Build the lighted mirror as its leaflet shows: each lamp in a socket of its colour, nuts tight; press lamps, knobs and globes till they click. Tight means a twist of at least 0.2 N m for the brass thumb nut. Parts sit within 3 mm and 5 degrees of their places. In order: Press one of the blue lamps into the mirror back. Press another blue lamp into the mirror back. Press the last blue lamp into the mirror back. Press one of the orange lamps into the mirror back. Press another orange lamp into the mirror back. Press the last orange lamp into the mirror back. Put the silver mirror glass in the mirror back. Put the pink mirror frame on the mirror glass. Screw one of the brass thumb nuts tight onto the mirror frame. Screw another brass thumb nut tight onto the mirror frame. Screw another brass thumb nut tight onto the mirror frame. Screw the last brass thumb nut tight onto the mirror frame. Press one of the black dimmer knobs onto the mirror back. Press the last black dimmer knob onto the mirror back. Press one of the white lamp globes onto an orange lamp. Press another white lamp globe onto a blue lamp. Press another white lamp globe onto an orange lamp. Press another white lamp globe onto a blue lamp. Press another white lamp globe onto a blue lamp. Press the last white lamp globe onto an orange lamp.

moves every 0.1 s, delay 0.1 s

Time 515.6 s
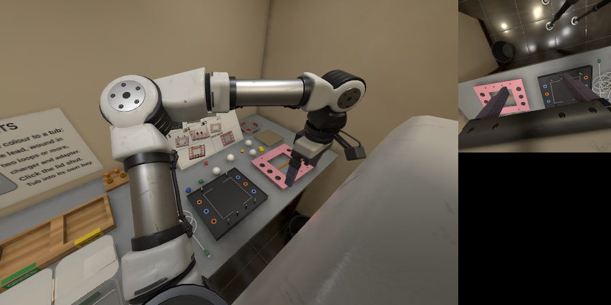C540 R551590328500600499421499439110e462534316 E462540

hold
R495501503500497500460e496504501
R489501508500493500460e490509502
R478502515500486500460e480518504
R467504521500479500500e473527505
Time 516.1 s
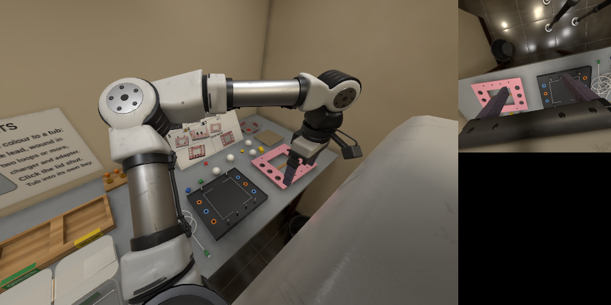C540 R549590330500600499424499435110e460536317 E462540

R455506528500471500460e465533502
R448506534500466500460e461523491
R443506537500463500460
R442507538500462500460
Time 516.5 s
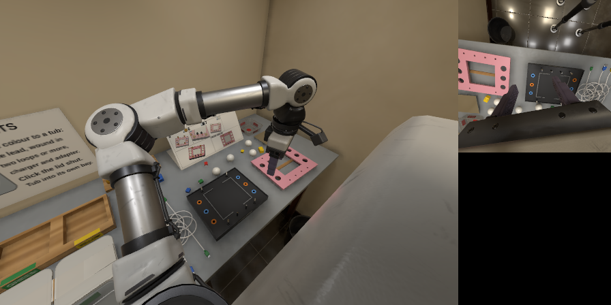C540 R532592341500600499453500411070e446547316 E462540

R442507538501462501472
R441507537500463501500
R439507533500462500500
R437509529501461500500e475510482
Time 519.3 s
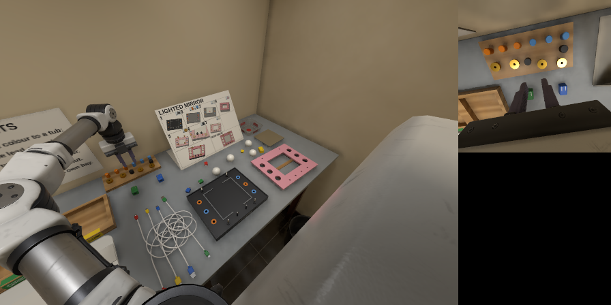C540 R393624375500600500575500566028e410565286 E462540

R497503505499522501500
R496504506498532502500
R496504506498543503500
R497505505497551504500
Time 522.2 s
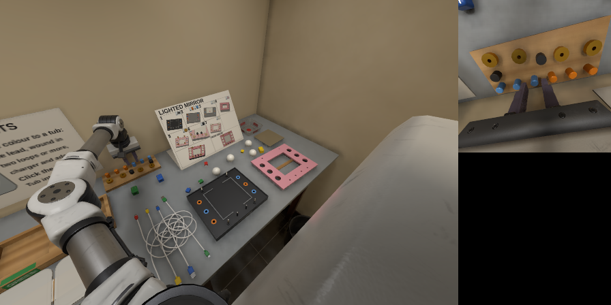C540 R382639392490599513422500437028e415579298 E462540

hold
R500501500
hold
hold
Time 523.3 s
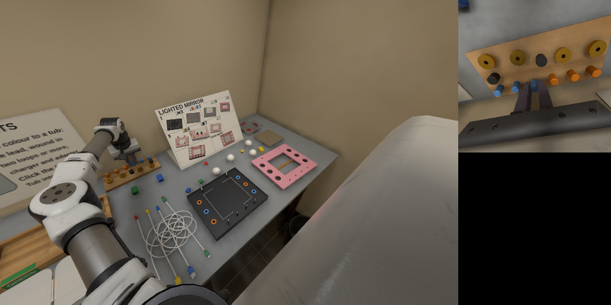C540 R382640392490599513422500437015e415579298 E462540

R515474491
R526484482
R538492474
R548498469
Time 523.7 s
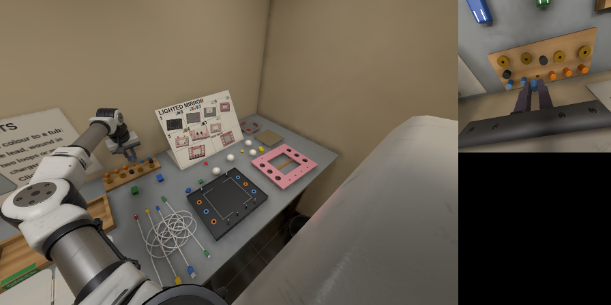C540 R388630388490599513422500437015e412573292 E462540

R553500466
R553501465
R553501465
R554501465
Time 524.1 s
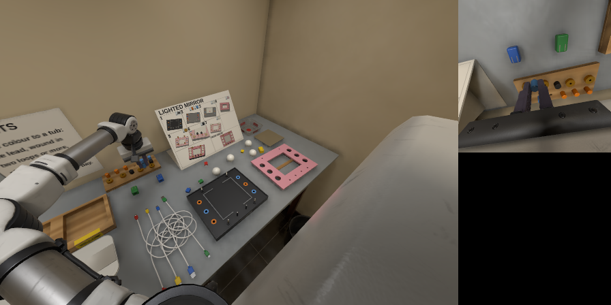C540 R408629375489599513422500437015e405568277 E462540

R554501465
R554501465
R554501465
R554501466
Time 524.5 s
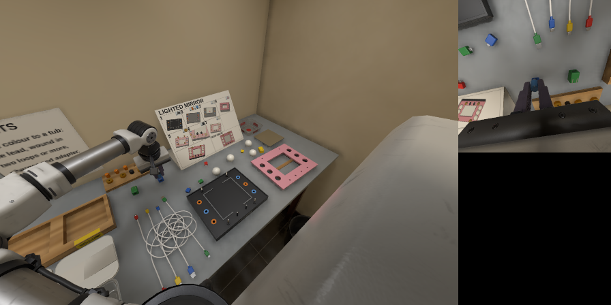C540 R430629360489599513422500437015e404564269 E462540

R554501466
R555501465
R555500465e502496505
R554500466e504496511
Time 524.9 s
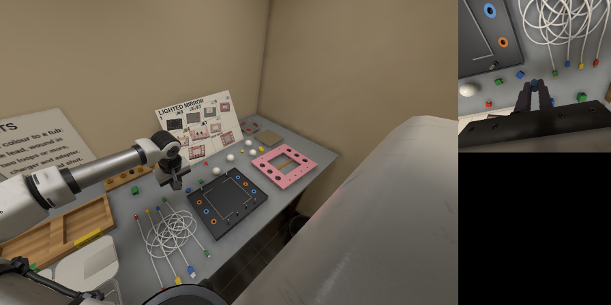C540 R452629346489599513422500437015e404560267 E462540

R551501468e506494515
R546502471
R533507479
R520512487
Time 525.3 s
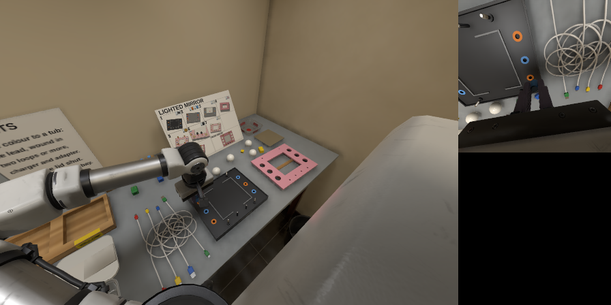C540 R472629332489599513422500437015e407557272 E462540

R509513494
R503511498
R500506500
hold
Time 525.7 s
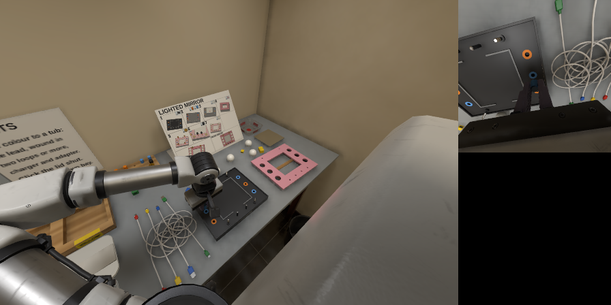C540 R478634329490599512422500437015e407558276 E462540

hold
hold
R501504500
R502508500
R503510500
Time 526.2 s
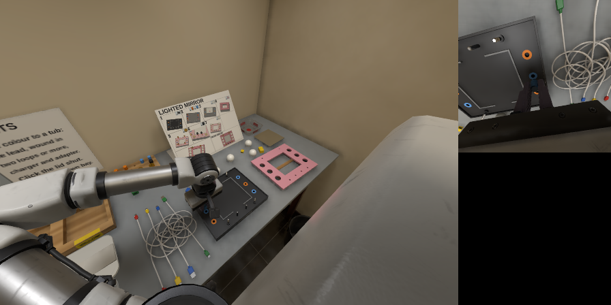C540 R478635329490599512422500437015e407559277 E462540

R502510500
R500509500
R500509500
R500508500
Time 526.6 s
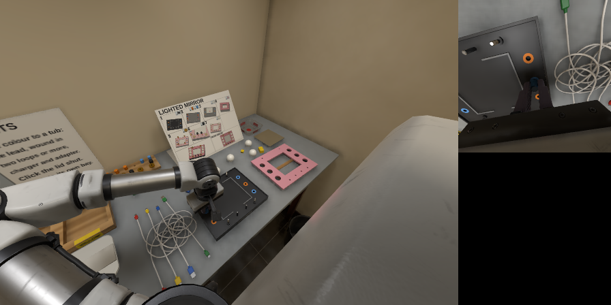C540 R478639329490599512422500437015e408560278 E462540

R500505500
R500502501500500499500
R500500501
R500499500
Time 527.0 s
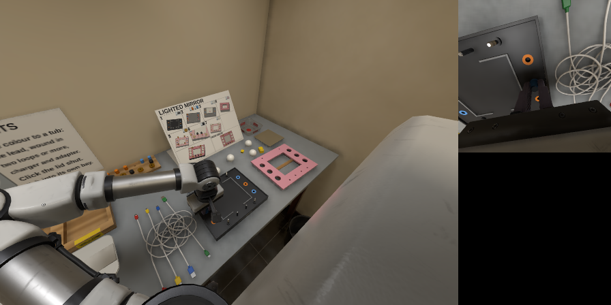C540 R478640329490599512422500437015e408561279 E462540

hold
hold
R500499501500500500514
R500499501500500500511
hold
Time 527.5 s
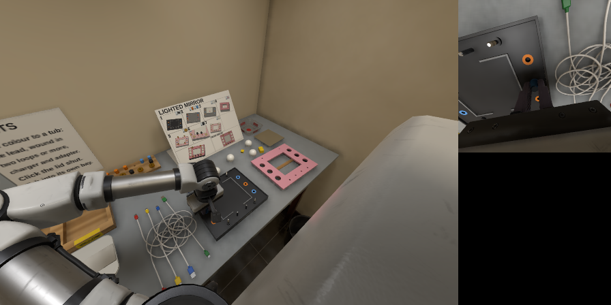C540 R478640329490599512422500437015e408561278 E462540

hold
hold
hold
R500496500
R500490500
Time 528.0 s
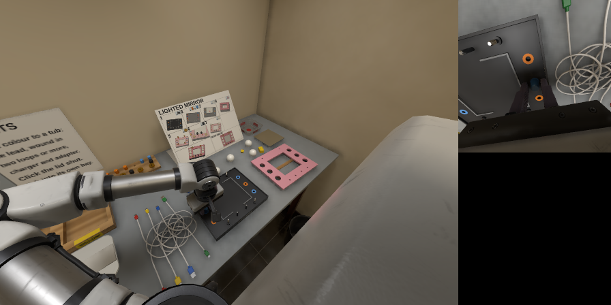C540 R478640329490599512422500437026e408561278 E462540

R496485504
R489483510500500500503
R478486520
R466493530
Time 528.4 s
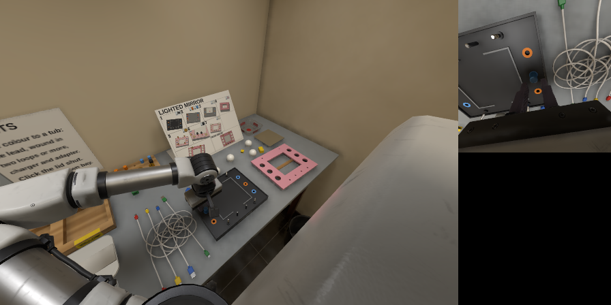C540 R476635331490599513422500437026e407558276 E462540

R459498537
R456500540
R454500541
R454500542
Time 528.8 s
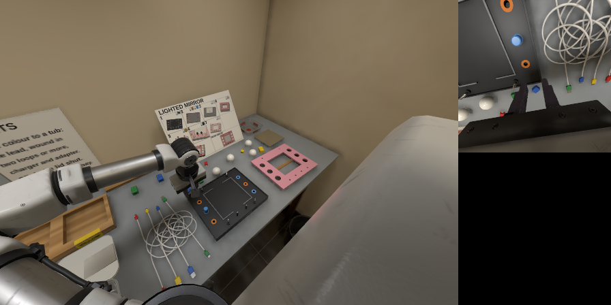C540 R461633345491599512422500437029e406560273 E462540

R454499542
R455500541
R455500541
R455499542
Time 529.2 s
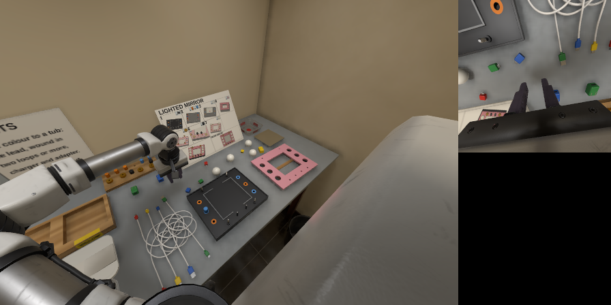C540 R442633362491599512422500437029e406564276 E462540

R455499542
R455500542
R455500542
R455500542
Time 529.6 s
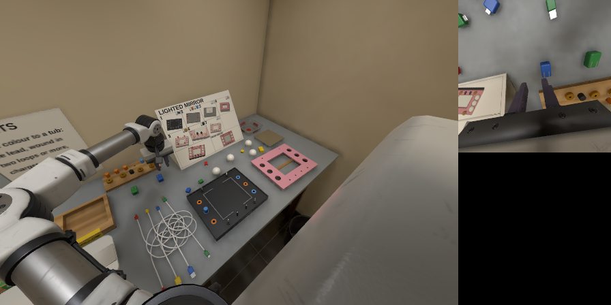C540 R424632380491599512422501437029e409568285 E462540

R456500541
R457499540
R464500534
R473501526
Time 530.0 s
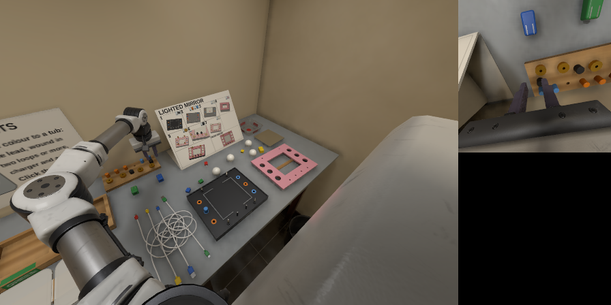C540 R405632396491599512422501437029e416573299 E462540

R484504517
R493506508
R499506503
R500503501500500501500
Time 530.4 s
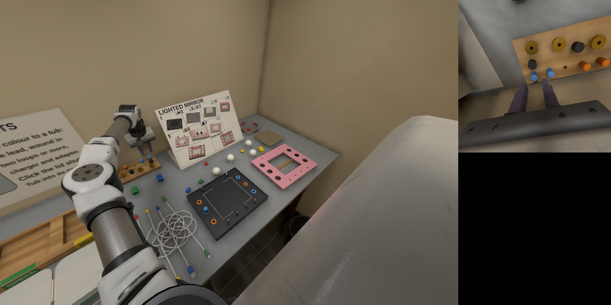C540 R397634404491599512422501437029e424576309 E462540

hold
hold
hold
R500507500
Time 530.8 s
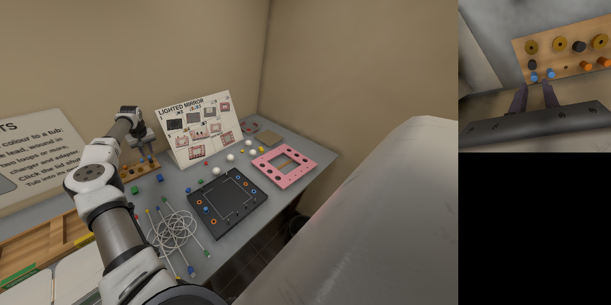C540 R397634404490599512422500437029e424576309 E462540

R500515500
R500520500500499500500
R500518500500499500480
R500512500
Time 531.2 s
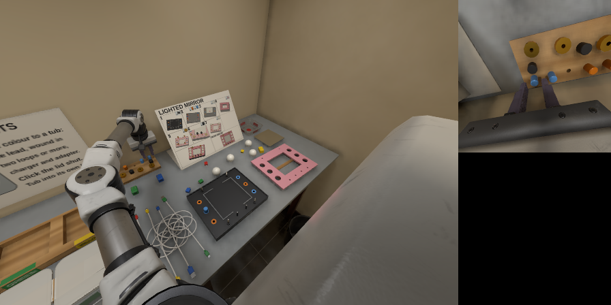C540 R397639404490599512422500437029e424579309 E462540

hold
R500501500
hold
hold
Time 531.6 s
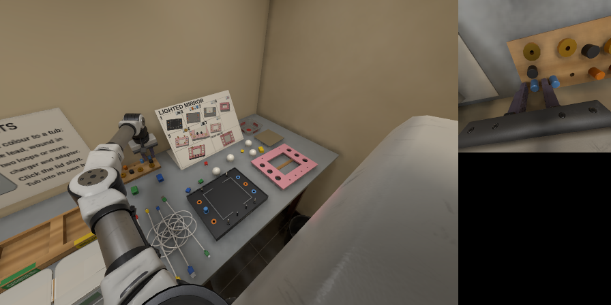C540 R397642404490599512423500437029e424580309 E462540

hold
hold
hold
R500493500
R500485500
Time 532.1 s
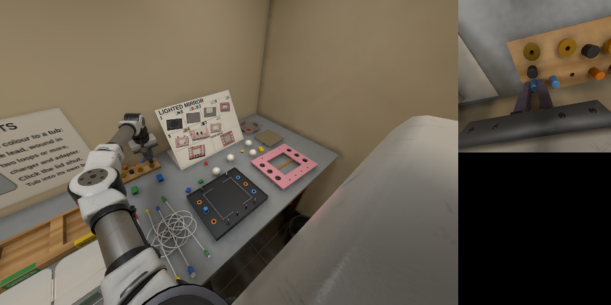C540 R397642404490599512423500437015e424580309 E462540

R501473500
R502466498
R508468492
R517476484
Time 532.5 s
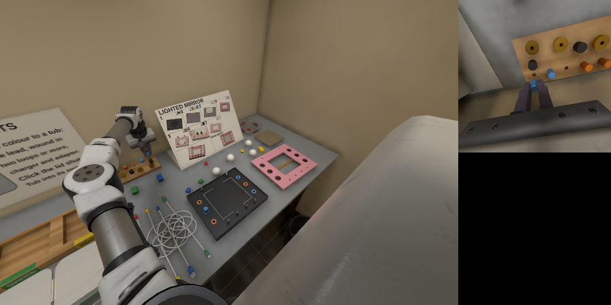C540 R397633404490599512423500437015e424576308 E462540

R529486473
R540492466
R549497466
R555498470
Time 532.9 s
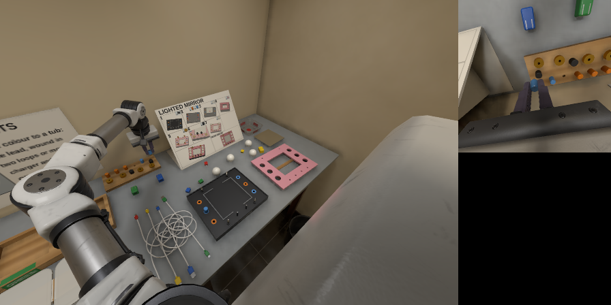C540 R408626394489599513423500437015e415568296 E462540

R559500477
R560501482
R562502488
R563502491
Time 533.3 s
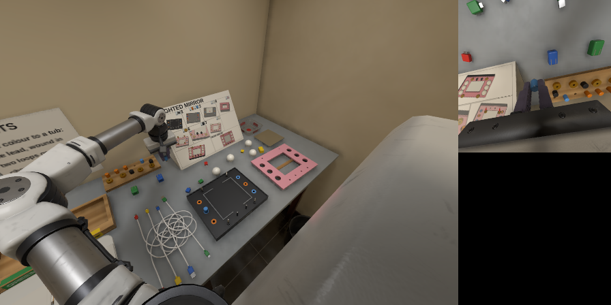C540 R431625384489599513423500437015e412564289 E462540

R564503493
R563503493
R562503493
R562502493
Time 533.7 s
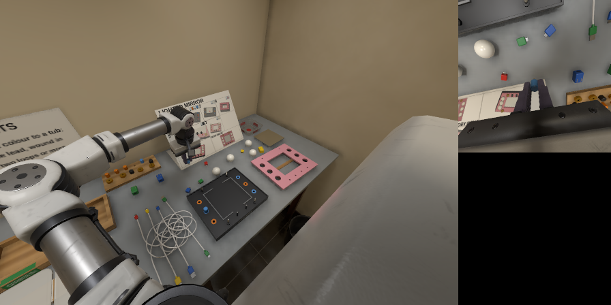C540 R457626380489599512423500437015e417561296 E462540

R562502492
R562502491
R562502490
R561501489
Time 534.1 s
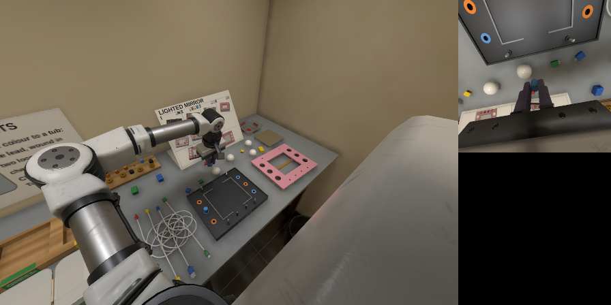C540 R483627376489599512423499437015e425560306 E462540

R556502489
R547504491
R531510494
R517516497
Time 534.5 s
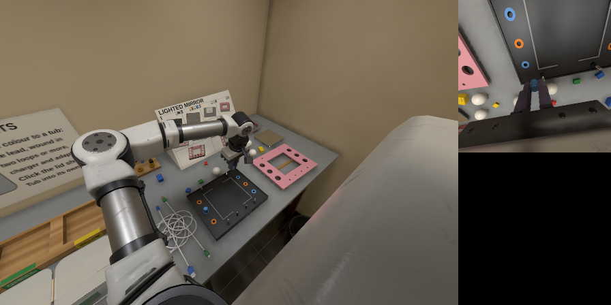C540 R506628372489599512423499437015e437559316 E462540

R506516499
R502512499
R500506499
R500502500
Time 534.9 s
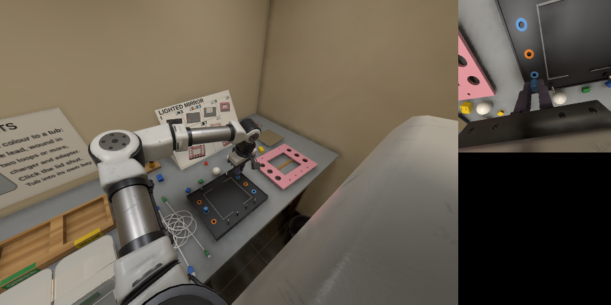C540 R510634371490599512423499437015e439562318 E462540

hold
hold
R500504500
R499509500
R499511500
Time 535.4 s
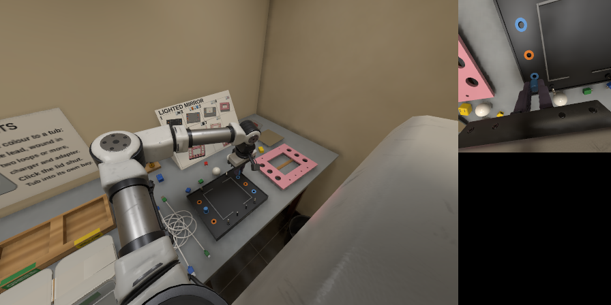C540 R510636371490599512423500437015e439562318 E462540

R500510500
R500510500
R500509500501500500500
R500509500
